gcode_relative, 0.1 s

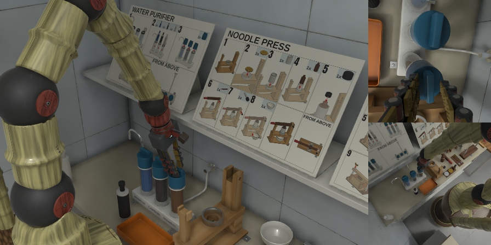R 503 171 245, 29 3 -96, 92 28 28, 32. Camera -119 -680 992, 54 69 -48, 79 -61 -1

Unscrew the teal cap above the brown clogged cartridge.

G91 G1 X-1.4 Y0.4 Z5.1 A0.3 B0.1 C-1.2 S32.3
